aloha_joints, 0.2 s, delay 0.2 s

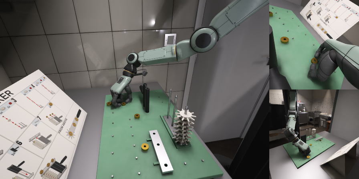R joints 22 38 40 38 -66 -69, 711 -118 15, -6 8 -99, 80 60 0, 15, tips 22 32 128, 23 80 130, 8 52 89, -13 49 80. Torso joints 816. Base. Camera 631 481 422, 2 -89 -46, -100 0 -4
[0.384, 0.656, 0.698, 0.656, -1.153, -1.208, 0.13, 0.022, 0.032, 0.128, 0.023, 0.080, 0.130, 0.008, 0.052, 0.089, -0.013, 0.049, 0.080, 0.816, 0.000, 0.000, 0.000]

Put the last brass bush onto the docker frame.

[0.383, 0.652, 0.711, 0.653, -1.161, -1.201, 0.05, 0.022, 0.037, 0.129, 0.024, 0.072, 0.131, 0.008, 0.052, 0.089, -0.013, 0.049, 0.080, 0.816, 0.000, 0.000, 0.000]
